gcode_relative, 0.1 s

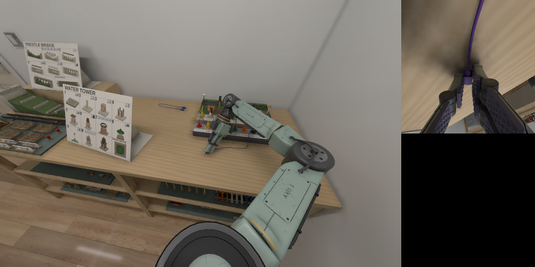R 680 39 24, -50 35 -79, -80 -55 26, 11. Base. Camera 238 13 535, 72 11 -68, 15 -99 0

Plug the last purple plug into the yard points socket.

G91 G1 X-0.3 Y0.5 Z3.9 A0.0 B0.0 C0.0 S0.0
